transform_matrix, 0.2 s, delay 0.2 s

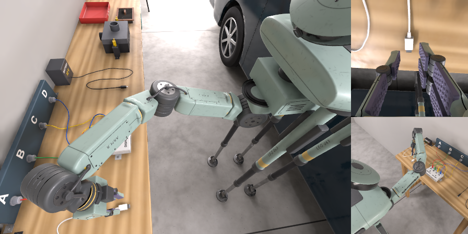R 745 265 955, -21 0 -98, 5 -100 -1, 29. Base. Camera 602 373 1532, -12 -57 -81, -99 14 4
matrix: 0.976 0.054 -0.213 0.745 0.056 -0.998 -0.001 0.265 -0.212 -0.011 -0.977 0.955; gripper: 0.029
base: 0.000 0.000 0.000

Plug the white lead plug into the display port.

matrix: 0.964 0.040 -0.262 0.746 0.039 -0.999 -0.009 0.266 -0.262 -0.002 -0.965 0.947
